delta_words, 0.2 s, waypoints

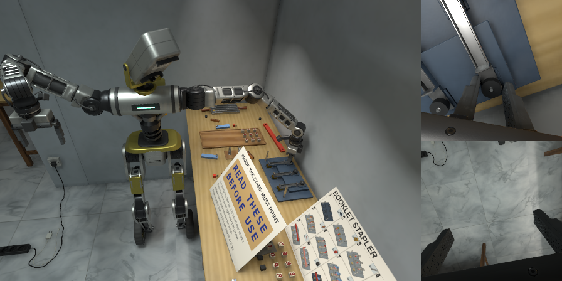R -563 588 702, 0 100 0, 99 0 15, 110. L 469 957 1042, 1 100 0, 46 0 89, 31. Base. Camera 1009, 2 63 78, 100 -4 0

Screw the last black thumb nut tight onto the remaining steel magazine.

L up 6 ccw 12 B500500500
